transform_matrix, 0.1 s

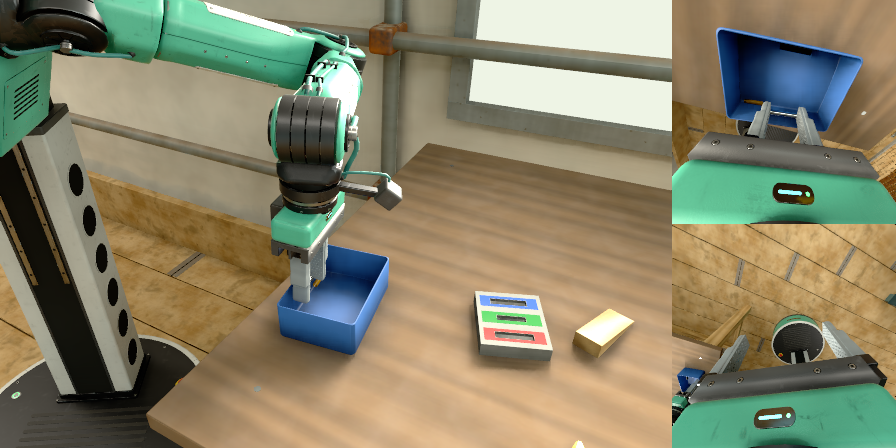R 646 40 1132, 0 0 -100, 0 -100 0, 110. L 304 551 892, -2 -5 -100, 90 -43 0, 39. Camera 832 563 1313, -84 4 -54, 6 100 -2
right matrix: 1.000 -0.001 -0.002 0.646 -0.001 -1.000 -0.002 0.040 -0.002 0.002 -1.000 1.132; gripper: 0.110
left matrix: 0.429 0.903 -0.024 0.304 0.901 -0.429 -0.054 0.551 -0.059 0.002 -0.998 0.892; gripper: 0.039

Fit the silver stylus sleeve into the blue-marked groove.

right matrix: 1.000 -0.001 -0.001 0.646 -0.001 -1.000 -0.001 0.040 -0.001 0.001 -1.000 1.132
left matrix: 0.389 0.921 -0.023 0.306 0.919 -0.390 -0.056 0.558 -0.060 0.001 -0.998 0.926; gripper: 0.000
